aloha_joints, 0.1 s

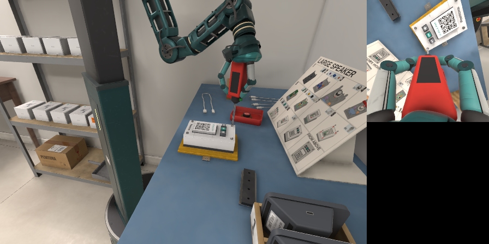R joints 68 16 112 -27 -96 -148, 185 -393 1044, -2 0 -100, 35 94 -1, 37, tips 0 -29 151, 26 15 151, -18 11 151. Torso joints 825. Base. Camera -290 -746 1239, 52 71 -48, 81 -59 0
[1.181, 0.277, 1.951, -0.468, -1.669, -2.583, 0.25, 0.000, -0.029, 0.151, 0.026, 0.015, 0.151, -0.018, 0.011, 0.151, 0.825, 0.000, 0.000, 0.000]

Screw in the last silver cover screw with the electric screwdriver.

[1.181, 0.268, 1.936, -0.466, -1.654, -2.574, 0.15, 0.000, 0.003, 0.135, -0.011, -0.008, 0.126, 0.016, -0.011, 0.123, 0.825, 0.000, 0.000, 0.000]
